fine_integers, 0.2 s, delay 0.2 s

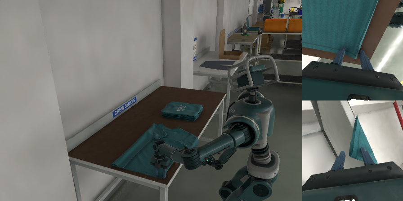R 401 -140 724, 76 33 55, -50 -23 83, 48. L 484 313 814, 0 0 -100, -100 0 0, 44. Base. Camera -93 1490 1829, 43 -82 -37, -89 -45 -5
40071,-13966,72434,6355,9638,18037,4762,48410,31340,81420,-22189,22148,-2,4378,0,0,0

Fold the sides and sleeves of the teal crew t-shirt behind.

40001,-13998,72812,6360,9645,18034,3462,48559,31332,81119,-22188,22147,135,3177,2,-1,-1
